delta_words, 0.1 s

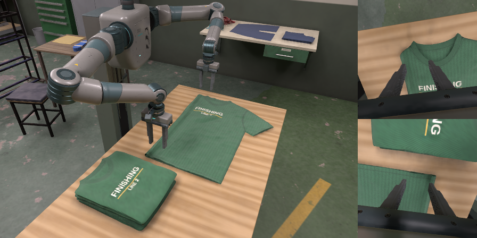R -88 771 919, 0 100 0, -90 0 44, 60. L 181 772 1476, 0 100 0, 90 0 -44, 60. Base. Camera 872, 1 57 82, 100 -1 0

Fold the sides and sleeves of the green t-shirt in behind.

R right 30 near 16 tipaway 0 L right 30 down 1 near 16 tipaway 0
